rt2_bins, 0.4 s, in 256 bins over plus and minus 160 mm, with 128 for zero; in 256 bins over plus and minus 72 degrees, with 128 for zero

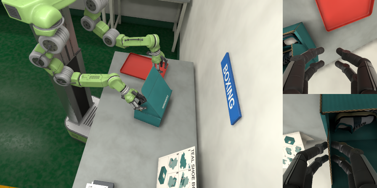R 557 -122 972, 81 0 -59, 2 100 2, 4, tips 18 -10 147, 18 10 147, -18 10 146, -18 -10 146. L 557 208 1009, 35 12 -93, 26 94 22, 27, tips 18 22 146, 18 -21 147, -18 -21 147, -18 21 147. Base. Camera 729 -773 2014, -17 57 -80, 92 38 7

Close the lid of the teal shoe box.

0 127 128 128 128 128 128 247 128 127 128 128 128 128 128 128 128 128 128 128 157 117 153 128 148 70 201 128 128 128 128 128 128 128 128 128 128 128 128 128 128 128
